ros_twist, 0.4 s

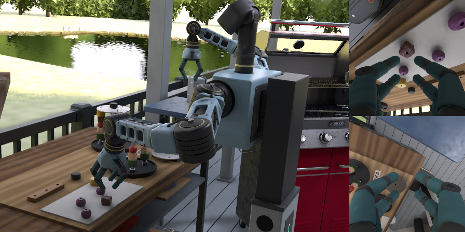R 442 -372 339, -1 0 -100, -88 -48 0, 27, tips 19 -22 131, 19 22 131, -19 22 131, -19 -22 131. L 332 367 95, 30 -18 -94, 51 86 0, 22, tips 19 19 131, 19 -19 131, -19 -19 131, -19 19 131. Base. Camera -467 1403 639, 47 -85 -24, -87 -50 6

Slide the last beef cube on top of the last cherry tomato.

right_twist: {linear: {x: 0.001, y: 0.000, z: -0.001}, angular: {x: 0.00, y: 0.00, z: 0.00}}
right_gripper: {position: 0.027}
right_thumb: {thumb_x: 0.000, thumb_y: 0.000, thumb_z: 0.000}
right_index: {index_x: 0.000, index_y: 0.000, index_z: 0.000}
right_middle: {middle_x: 0.000, middle_y: 0.000, middle_z: 0.000}
right_ring: {ring_x: 0.000, ring_y: 0.000, ring_z: 0.000}
left_twist: {linear: {x: 0.001, y: -0.001, z: -0.034}, angular: {x: 0.00, y: 0.00, z: 0.10}}
left_gripper: {position: 0.022}
left_thumb: {thumb_x: 0.000, thumb_y: 0.000, thumb_z: 0.000}
left_index: {index_x: 0.000, index_y: 0.000, index_z: 0.000}
left_middle: {middle_x: 0.000, middle_y: 0.000, middle_z: 0.000}
left_ring: {ring_x: 0.000, ring_y: 0.000, ring_z: 0.000}
cmd_vel: {linear: {x: 0.000, y: 0.000}, angular: {z: 0.000}}
